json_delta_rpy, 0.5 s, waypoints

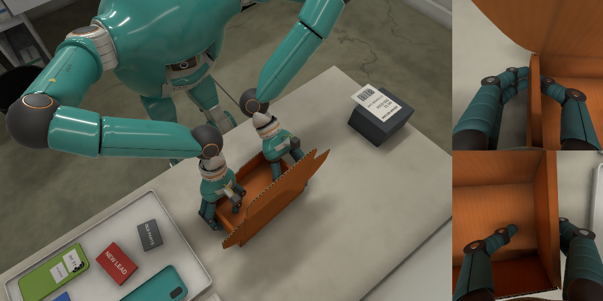R 574 -152 21, 36 -6 -93, 9 -99 10, 41, tips 0 -25 144, 12 33 147, -12 33 146. L 607 48 32, 76 8 -64, 12 -99 1, 4, tips 0 17 142, 12 -4 145, -12 -4 145. Base. Camera 820 -270 794, -45 24 -86, 55 84 -5

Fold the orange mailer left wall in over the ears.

{"right": {"position": {"x": -0.2, "y": -0.7, "z": -7.3}, "rotation": {"roll": -0.7, "pitch": 0.4, "yaw": 0.0}, "grip": 0.35, "thumb": {"thumb_x": 0.0, "thumb_y": -5.3, "thumb_z": 1.4}, "index": {"index_x": 0.0, "index_y": -1.7, "index_z": -0.5}, "middle": {"middle_x": 0.0, "middle_y": -2.6, "middle_z": 0.3}}, "left": {"position": {"x": -0.6, "y": -1.6, "z": 0.2}, "rotation": {"roll": 0.0, "pitch": 0.0, "yaw": -0.5}, "grip": 0.00, "thumb": {"thumb_x": 0.0, "thumb_y": -14.9, "thumb_z": -6.0}, "index": {"index_x": 0.0, "index_y": 18.0, "index_z": -9.0}, "middle": {"middle_x": 0.0, "middle_y": 19.0, "middle_z": -9.0}}, "base": {"forward": 0.0, "left": -0.1, "turn_left": 0.0}}
